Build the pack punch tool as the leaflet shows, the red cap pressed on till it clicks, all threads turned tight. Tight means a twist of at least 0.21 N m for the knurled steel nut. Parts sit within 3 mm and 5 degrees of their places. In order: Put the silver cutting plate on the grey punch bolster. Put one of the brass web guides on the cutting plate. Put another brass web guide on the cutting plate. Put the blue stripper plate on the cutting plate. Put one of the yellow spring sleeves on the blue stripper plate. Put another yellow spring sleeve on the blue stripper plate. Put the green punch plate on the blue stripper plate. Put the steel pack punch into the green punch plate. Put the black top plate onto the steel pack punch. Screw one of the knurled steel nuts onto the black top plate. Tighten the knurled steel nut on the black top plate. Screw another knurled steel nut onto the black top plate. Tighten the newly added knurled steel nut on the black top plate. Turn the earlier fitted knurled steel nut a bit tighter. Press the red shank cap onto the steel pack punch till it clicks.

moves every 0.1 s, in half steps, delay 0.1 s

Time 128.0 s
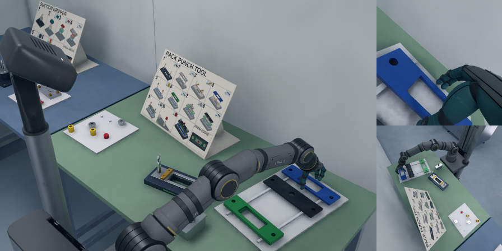C534 R606747527500600500580500560068t513499604i520580606m506580605e523690465

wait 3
Rt500504500i500499500m500498500
Rt500506500i500497500m500495500
Rt500506500
Rt500506500i500497500m500495500
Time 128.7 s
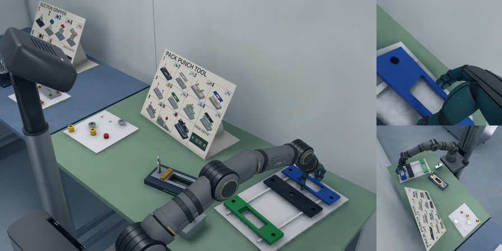C534 R606747527500600500580500560064t513502604i520578606m506578605e523690465

Rt500506500i500497500m500495500
Rt500500501m500495500
Rt500499500i500497500m499500500
Ri500497500
Rt500499500m500501500
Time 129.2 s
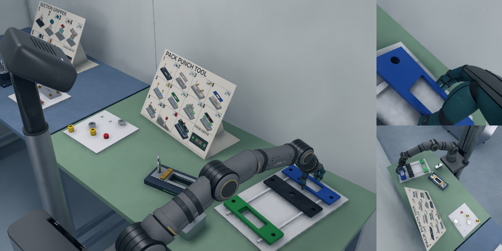C534 R606747527500600500580500560057t513504605i520574606m505573606e523690465

Rt500501500i500502500m500499500
Rt500509500i500498500m500495499
Rt501517499i500494500m500491499
R500496500t501522498i499490499m500489498
R497480499t501520498
R491458497t501522497i499490499m500488498
R468434492500496500500
R443418487500492500500
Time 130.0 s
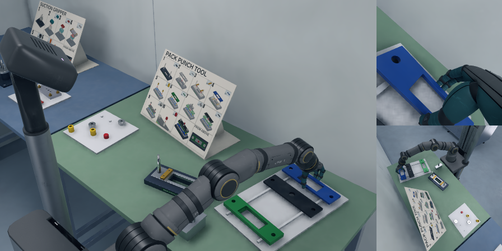C534 R606745527500600500580500560053t513507605i520572605m505572605e523689465

R417410483500488500500t501521497
R400408478500484500500
R394410478500484500500
R398418479500484500500
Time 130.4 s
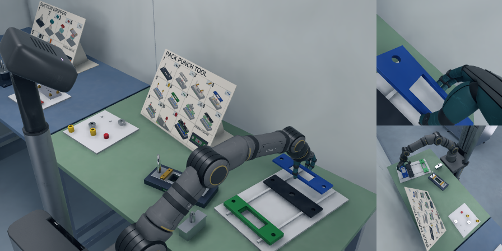C534 R595732525500600500576500564053t513507605i520572605m505572605e514672460

R428442486499488503500
R461468492
hold
hold
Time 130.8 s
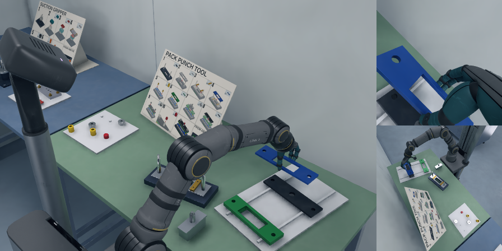C534 R581721522500600500571500570053t513507604i520572605m505572605e504661453

R502498499500500500500
hold
hold
R499498498
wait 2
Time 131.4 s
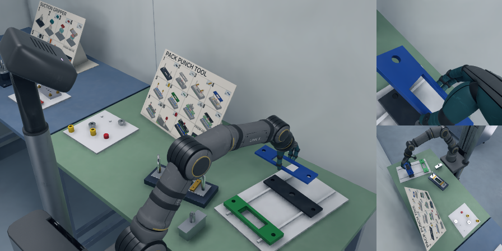C534 R581721522500600500571500570053t513507604i520572605m505572605e504661453

hold
B499503500
B495514500
B489528500
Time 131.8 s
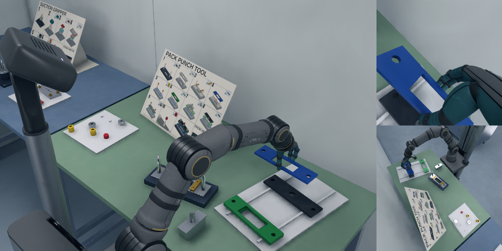C534 R581721522500600500571500570053t513507604i520572605m505572605e504661453

B484543500
B481552500
B479558499
B479557499
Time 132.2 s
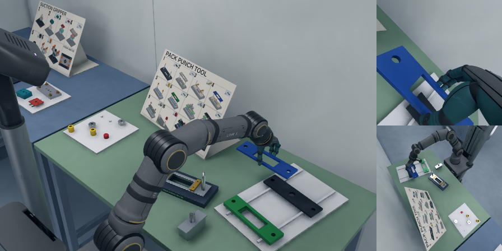C534 R564721529500600500571500570053t513507604i520572605m505572605e489661459

B481551500
B485540500
Rt500521497i500490500 B490526500
hold
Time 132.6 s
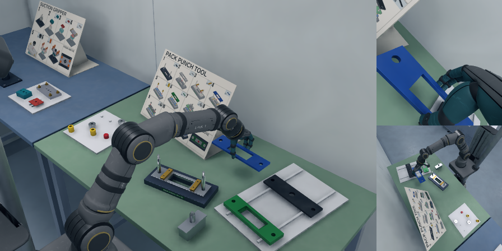C534 R545721537500600500571500570053t513507604i520572605m505572605e470661468

hold
hold
hold
hold
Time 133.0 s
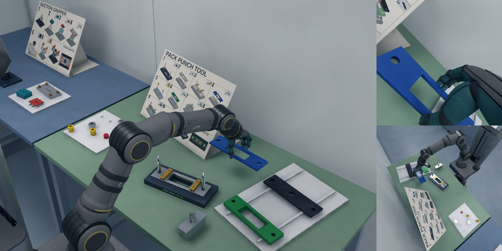C534 R544721537500600500571500570053t512507604i520572606m506572605e467661469

hold
hold
R462496494500494500500
R422496486500488500500
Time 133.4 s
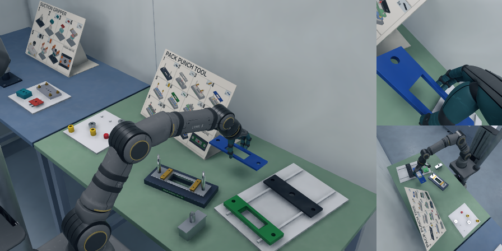C534 R544721537500600500571500570053t512507604i520572606m506572605e467661469

R384494481500482500500
R372494477500480500500
R370494478500480500500
R370494478500480500500
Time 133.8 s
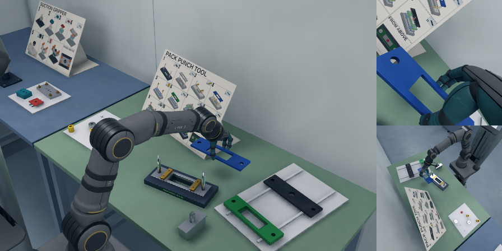C534 R526720535501600500564500577053t512507604i520572606m506572605e457654462

R370494478499480503500
R372498477499480503500
R388510480499482503500
R413520485500486500500
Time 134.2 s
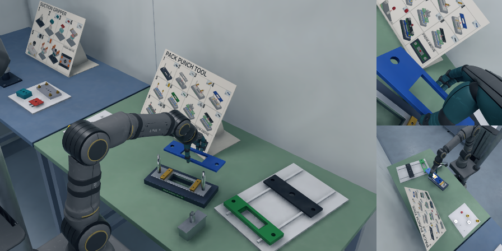C534 R505720531500600500555500583053t512507604i520572606m506572605e444649453

R447520492
R475512496
hold
R501500497499500503500
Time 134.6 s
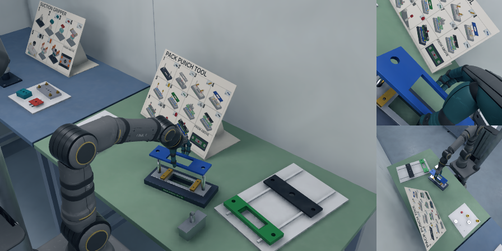C534 R495723529501600500551499586053t512507604i520572606m506572605e438649448

Rt502521497m499488498
hold
hold
R503502501
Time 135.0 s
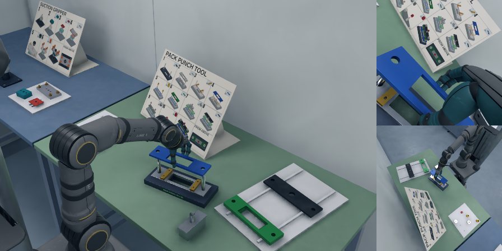C534 R496723529500600500551500586053t513507604i520572606m505572605e438649448

R504504501
R504508501
R504510499
R501514497
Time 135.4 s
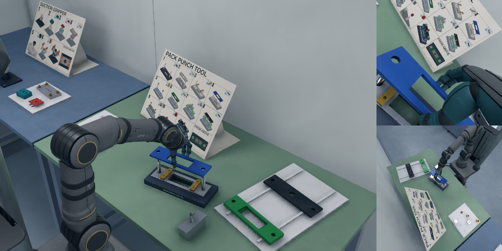C534 R496724529500600500551500586053t513507604i520572606m505572605e439649449

R502518499
R502520499
R502522499
R500530500
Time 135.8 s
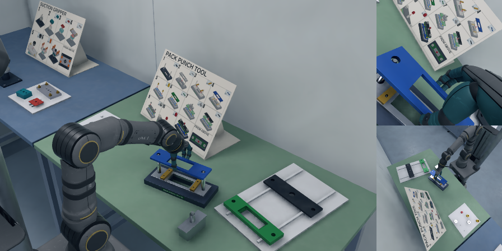C534 R496727529500600500551500586053t513507604i520572606m505572605e440649450

R500538500
R500546500
R502548499
R502548499
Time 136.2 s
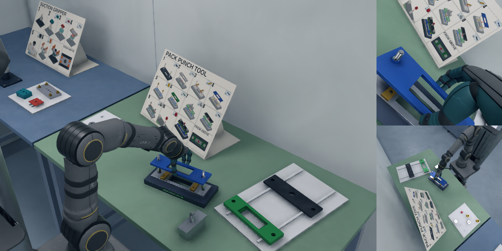C534 R496733529500600500551500586053t513507604i520572606m505572605e441649451

R502544499
R502536499
R502526499
hold
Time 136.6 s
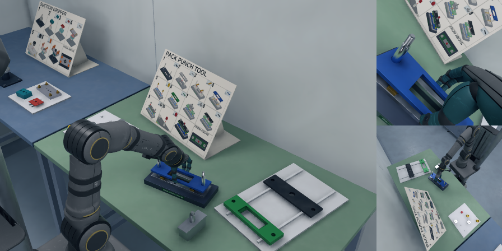C534 R496741529500600500551500586053t513507604i520572606m505572605e445650454

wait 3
R500502500t501511500i500495500m500494500
Rt499500500i500499500m500499500
Rt500499500i500501500m500501500
R502496499t500499500i500502500m500502500
R502478499t500499500i500502500m500502500
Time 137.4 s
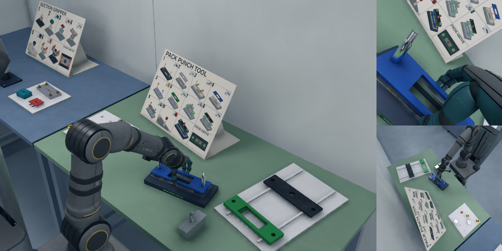C534 R496742529500600500551500586056t512505604i520573606m505573605e445650455

R501456504t500498500i500503500m500503500
R495428516504502501500t500492500i500508500m500508500
R486408534508504504500i500507500m500507500
R474400561515508508500i500504500m500504500
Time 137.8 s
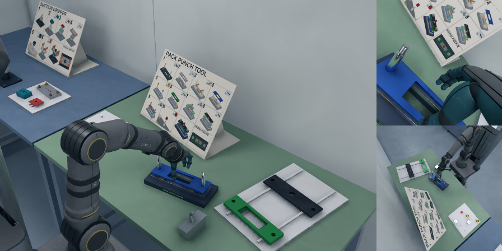C534 R496735531500600501552499586068t512499604i520580606m505579606e443649453

R464406582519510513500t500499500
R451420599524512515500
R440434606525512517500
R430450607528512520500
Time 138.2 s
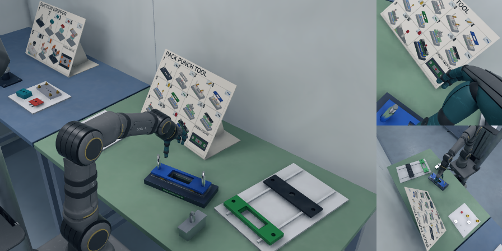C534 R489719544493599512557494582072t512497604i520582606m505581605e441649452

R422464608528512522500
R413482607529510524500
R406494603530510526500
R397506597528508527500
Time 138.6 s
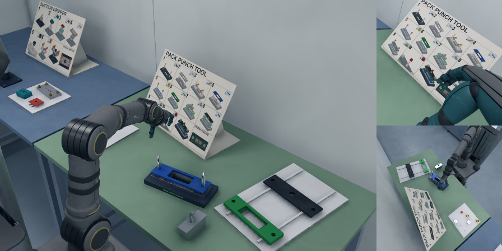C534 R476714562483595527563489577072t512497604i520582606m505581605e443650457

R393512590527506529500
R389520583527504529500
R386528576525502530500
R383538566523502530500
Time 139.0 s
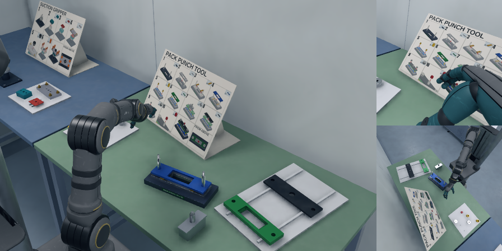C534 R457716578469586542568489573072t512497604i520582606m505581605e443652464

R382546558521500531500
R384558549519500532500
R385566542519498532500
R387578535516498530500
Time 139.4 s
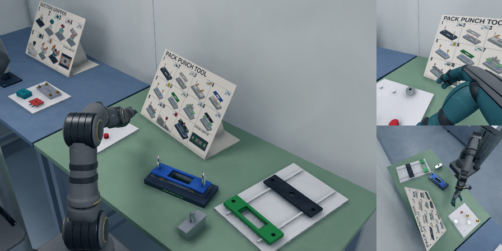C534 R437723588455574551569493572072t512497604i520582606m505581605e437655474

R394584529516496528500
R406582521513496525500
R423572515509496522500
R450548508505498515500
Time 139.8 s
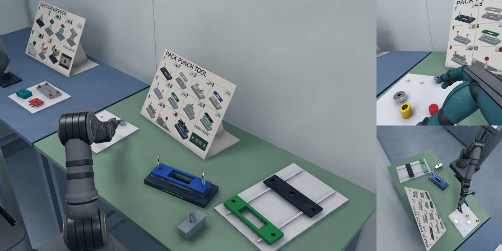C534 R419736593444561555569498573072t512497604i520582606m505581605e430662484

hold
hold
hold
hold
hold
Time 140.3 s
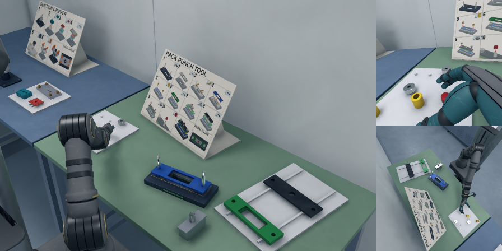C534 R414741594440558556568500573072t512497604i520582606m505581605e428665488

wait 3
R497504511t501506500i500496500m500495500
R489510523t501512500i500490500m500489500
R484514533t500512500i500490500m500488500
R480516534503500501500t500512500i500490500m500488500
R481516532t500504500i500492500m500495500
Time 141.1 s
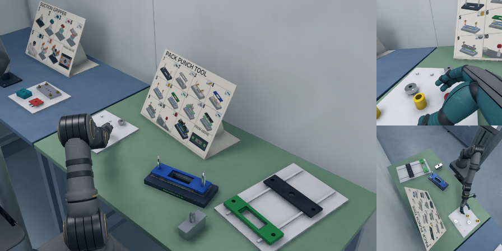C534 R412742597440558556568500573053t513507605i520573606m505572606e427667490

R484518528t500504500i500496500m500496500
R487516523t500499500i500500499
R487516519t500508499i499497499m500495499
R490512514t500501500i500498500m500499500
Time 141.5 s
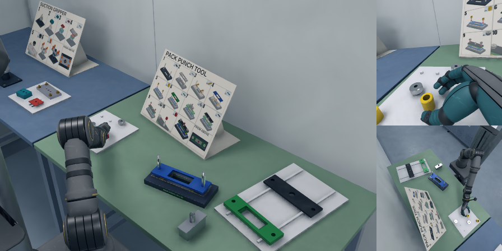C534 R409745602440557556568500573041t513512605i520567606m505565606e425672494

R493508511t500505499i500497500m500498499
Rt500498500i500500501m500502500
hold
hold
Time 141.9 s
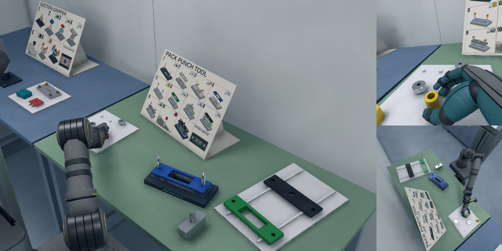C534 R408747604440557556568500573035t513516604i520564605m505563605e424674496

Rt500502500i500496499m500497500
Rt500505500i500493499m500495500
hold
Rt500504500i500495500m500495500
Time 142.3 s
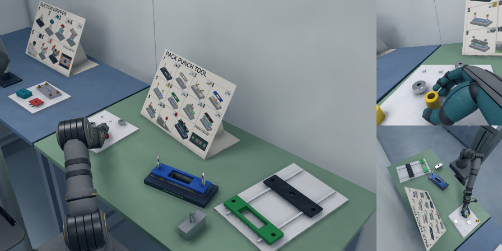C534 R408747604440557556568500573031t513517604i520560605m505561605e424675496

Rt500503500i500496500m500496500
Rt500503500i500496500m500495500
Rt500503500i500496500m500495500
Rt500504500i500496500m500495500
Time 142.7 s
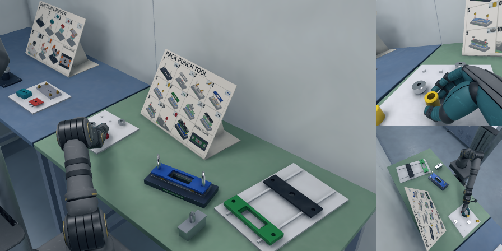C534 R408747604440557556568500573022t513521604i520555605m505556605e424675496

Ri500495500m500495500
Rt500499500i500501500m500495500
Rt500504499i500498499m500499499
Rt500509498i499497499m500499499
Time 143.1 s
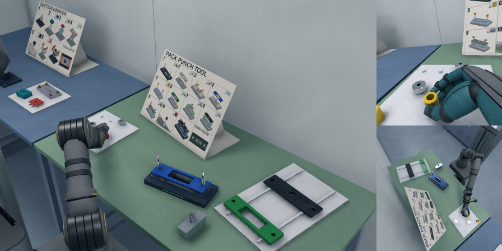C534 R408747604440557556568500573019t513520605i520553606m505551606e424675496

Rt501511498i499496499m500498499
Rt500508498
R502500499i499495499
Rm500496498
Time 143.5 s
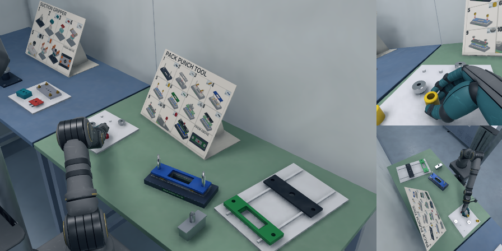C534 R408747604440557556568500573018t513523604i520553605m505553606e424675496

R500498500
hold
R502492499
R504476499499500498500
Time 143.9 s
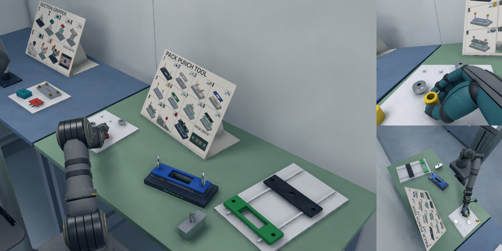C534 R407747604440557556568500573017t513522604i520553606m505552605e424675496

R513458500497502497500
R537448503489508491500
R568448503477516487500
R594454498467520484500
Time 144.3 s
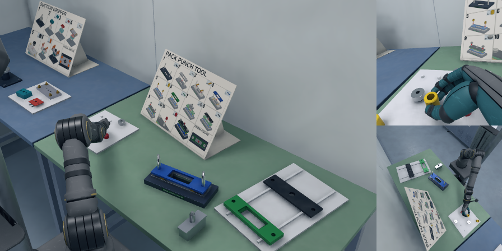C534 R411741605443560556570500571017t512522604i520553606m505552605e424672494

R613462492461522485500
R624468480458520487500t502509498
R633470469455516492500t502510498i500495498m500496498
R634470453455510498500t502511497i500494498
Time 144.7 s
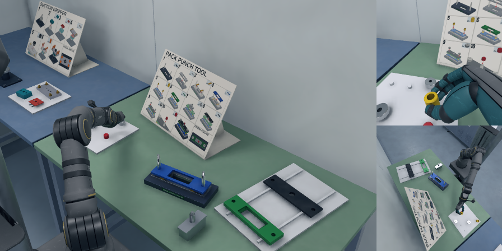C534 R429736603455576547578509562017t513523604i520553606m505552605e424669491

R632472441458504506500
R629472432464500512500
R627474424472496516500
R625474419478492518500
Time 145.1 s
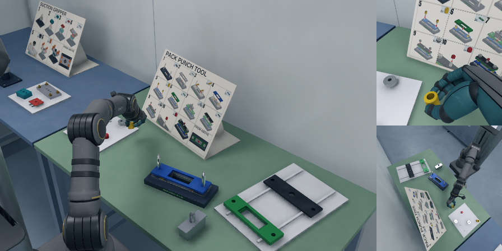C534 R451732593454583529579524556017t513523604i521553605m506552605e435665489

R621476414484488522500
R620476410493486523500
R617478407500484525500
R615478403508482523500
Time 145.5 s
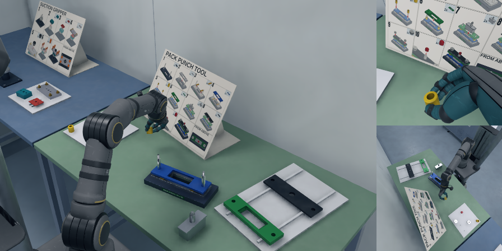C534 R470728579442579520572538558017t513523604i521553605m506552605e448662483

R610478400515480520500
R606478395521480518500
R601478391527482516500
R597480386532482513500
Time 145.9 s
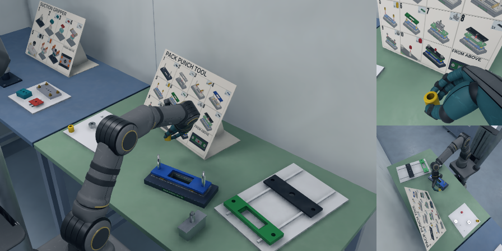C534 R488724562431570519560541569017t513523604i521553605m506552605e458660475

R591482381536484507500
R587482376539484502500
R581482374540486499500
R575482372540488495500
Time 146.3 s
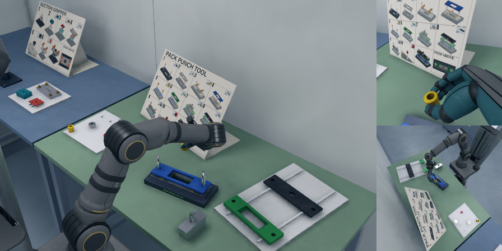C534 R503720543427563526552527581017t513523604i521553605m506552605e465659466

R569486372542490492500
R558500384537492492500
R546514405531494492500
R529518440
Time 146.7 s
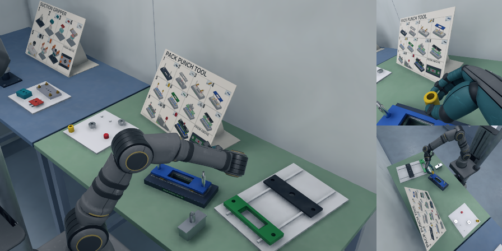C534 R514719523427558536549506587017t513523604i521553605m506552605e470659457

R515512470509498497500
R506504492502498499500
hold
R500500500
